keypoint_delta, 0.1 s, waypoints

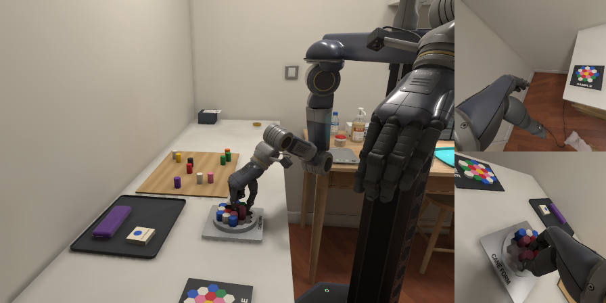R 40 471 795, -2 100 0, -94 -2 -34, 8, tips 15 31 124, 16 63 125, 7 45 62, -10 42 56, -22 42 51. L 214 169 373, 0 100 0, 79 0 62, 96, tips 15 12 123, 21 -106 124, 4 -106 125, -13 -107 122, -28 -104 102. Base. Camera 522, 0 34 94, 100 1 0

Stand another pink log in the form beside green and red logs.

R500502500493499498508499503t501510497i502489497m500500500r500500500l501499500 L500500500500500500500500500 B500500501
